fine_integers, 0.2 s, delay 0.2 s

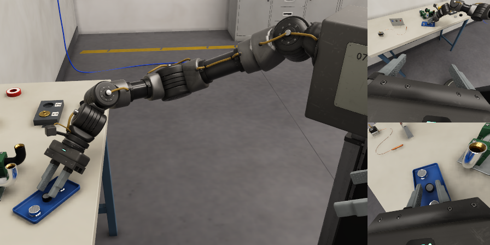R 660 -619 33, 79 5 -62, 6 -100 0, 34. L 512 55 298, 18 -82 -54, -98 -10 -18, 110. Camera 1054 146 717, -67 -53 -52, -63 78 1
65951,-61903,3339,-27985,-838,-13655,3381,51187,5504,29776,16802,-16792,10924,11000

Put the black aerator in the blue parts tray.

64847,-61988,11826,-28028,-845,-13636,6581,51154,5495,29786,16801,-16792,10930,11000
